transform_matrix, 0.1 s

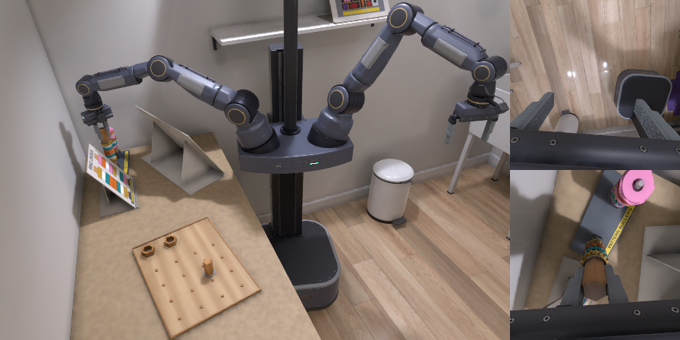R -74 -798 1002, 0 0 -100, -66 75 0, 25. L 387 497 1120, 0 0 -100, 0 -100 0, 110. Base. Camera 1331 -228 1730, -82 4 -57, 8 100 -5
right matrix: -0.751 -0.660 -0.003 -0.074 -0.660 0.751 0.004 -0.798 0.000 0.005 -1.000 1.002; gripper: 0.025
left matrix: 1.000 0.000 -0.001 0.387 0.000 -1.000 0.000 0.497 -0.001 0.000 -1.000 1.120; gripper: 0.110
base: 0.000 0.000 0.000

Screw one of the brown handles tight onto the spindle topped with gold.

right matrix: -0.941 -0.338 -0.002 -0.074 -0.338 0.941 0.005 -0.797 0.000 0.006 -1.000 1.001; gripper: 0.000
left matrix: 1.000 0.000 -0.001 0.387 0.000 -1.000 -0.001 0.497 -0.001 0.001 -1.000 1.120
